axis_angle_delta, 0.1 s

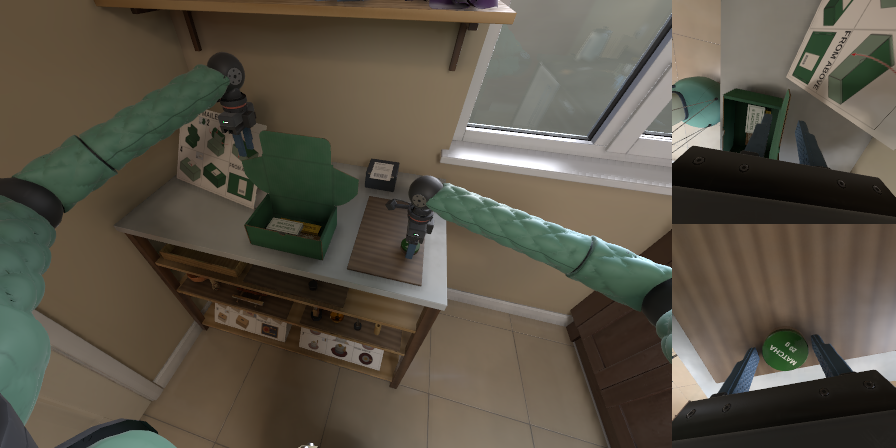R 730 -136 27, 0 0 -100, 99 -12 0, 73. L 840 392 258, 1 0 -100, 99 -13 1, 34. Base. Camera 147 14 669, 70 10 -70, 15 -99 0

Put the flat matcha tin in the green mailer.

right position: 0.0 0.0 -0.4; rotation: -0.63 0.78 0.03 0.1
left position: 0.0 0.0 0.0
base: 0.0 0.0 0.0
